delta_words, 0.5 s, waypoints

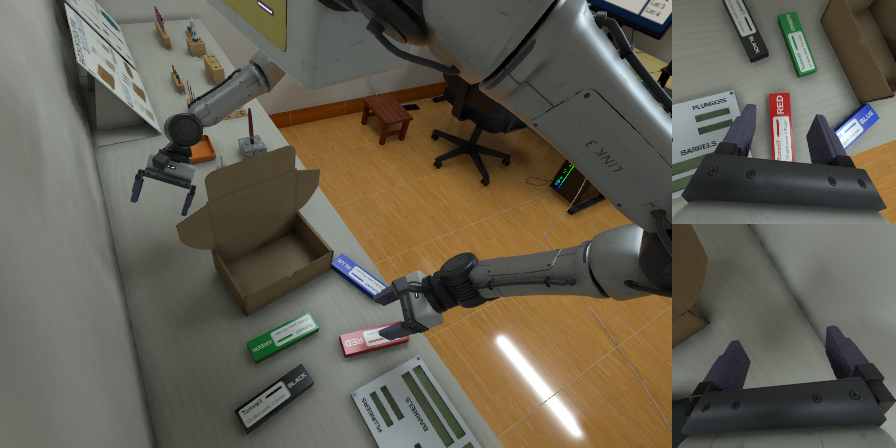R -326 632 580, -23 69 -68, -93 -37 -6, 94. L 174 642 337, -67 74 -6, -8 1 100, 64. Base. Camera 1539, 9 75 66, 99 -12 0

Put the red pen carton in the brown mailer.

R right 0 L right 43 down 24 away 20 tipaway 1 ccw 11 B500500500
